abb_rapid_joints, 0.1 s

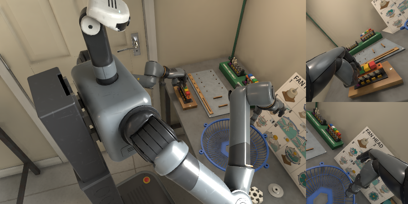R joints 22 49 -19 125 34 -89 43, 559 -233 194, 0 0 -100, 100 0 0, 96, tips 17 -13 122, 29 106 123, 6 107 125, -18 107 121. L joints -11 53 -29 133 -3 -47 54, 484 193 82, 31 -11 -94, -94 13 -32, 0, tips 24 -44 81, 24 -48 124, 6 -44 75, -13 -40 67. Torso joints 664. Base. Camera -68 -530 897, 31 62 -72, 86 -51 -7
T_ROB_R: MoveAbsJ [21.7,49.1,-19.0,125.1,34.4,-89.1,43.4], vmax, fine, tool0;
T_ROB_R: g_MoveTo 96.0;
T_ROB_R: Set_thumb [16.8,-12.7,121.9];
T_ROB_R: Set_index [29.1,106.0,123.5];
T_ROB_R: Set_middle [5.6,107.0,124.6];
T_ROB_R: Set_ring [-18.0,106.8,121.1];
T_ROB_L: MoveAbsJ [-11.0,52.6,-28.9,132.9,-2.6,-47.0,54.4], vmax, fine, tool0;
T_ROB_L: g_MoveTo 0.0;
T_ROB_L: Set_thumb [23.6,-43.9,80.7];
T_ROB_L: Set_index [23.5,-47.6,124.0];
T_ROB_L: Set_middle [5.6,-43.8,75.1];
T_ROB_L: Set_ring [-13.1,-40.2,66.9];
Set_torso [664.0];
Set_base [0.0,0.0,0.0];

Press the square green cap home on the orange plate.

T_ROB_R: MoveAbsJ [22.0,48.9,-19.3,124.7,34.3,-89.1,43.3], vmax, fine, tool0;
T_ROB_L: MoveAbsJ [-11.1,52.1,-29.2,131.6,-2.9,-46.2,54.3], vmax, fine, tool0;
T_ROB_L: Set_thumb [24.0,-43.9,80.4];
T_ROB_L: Set_index [23.6,-47.3,124.3];
T_ROB_L: Set_middle [5.6,-43.7,75.4];
T_ROB_L: Set_ring [-13.0,-40.2,66.8];
Set_base [0.0,0.1,0.0];
